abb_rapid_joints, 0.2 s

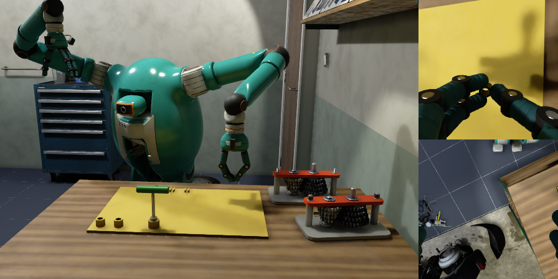R joints 107 72 -46 115 126 -115 -10, 314 -198 402, 0 0 -100, 0 100 0, 126, tips 0 -75 146, 12 74 147, -12 74 147. L joints 91 119 -106 121 -84 63 119, 276 502 95, 1 1 -100, -21 98 1, 1, tips 0 10 145, 12 -8 147, -12 -8 147. Torso joints 478. Base. Camera 1348 933 507, -87 -42 -24, -44 90 1
T_ROB_R: MoveAbsJ [107.5,72.0,-45.9,114.7,126.4,-115.2,-10.3], vmax, fine, tool0;
T_ROB_R: g_MoveTo 126.1;
T_ROB_R: Set_thumb [0.0,-74.9,145.6];
T_ROB_R: Set_index [11.5,73.6,146.7];
T_ROB_R: Set_middle [-11.5,73.6,146.7];
T_ROB_L: MoveAbsJ [90.9,119.1,-105.7,120.7,-84.3,62.7,118.6], vmax, fine, tool0;
T_ROB_L: g_MoveTo 1.4;
T_ROB_L: Set_thumb [0.0,10.2,145.4];
T_ROB_L: Set_index [11.5,-8.0,146.5];
T_ROB_L: Set_middle [-11.5,-8.5,146.8];
Set_torso [477.5];
Set_base [0.0,0.0,0.0];

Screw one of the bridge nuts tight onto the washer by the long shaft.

T_ROB_R: MoveAbsJ [106.5,71.8,-46.3,114.6,125.9,-114.9,-10.8], vmax, fine, tool0;
T_ROB_L: MoveAbsJ [92.5,124.9,-108.6,116.8,-81.6,64.8,123.0], vmax, fine, tool0;
T_ROB_L: g_MoveTo 0.0;
T_ROB_L: Set_thumb [0.0,3.0,142.7];
T_ROB_L: Set_index [11.5,-3.1,144.7];
T_ROB_L: Set_middle [-11.5,-2.8,144.8];
Set_torso [480.3];
Set_base [-0.1,0.2,0.0];
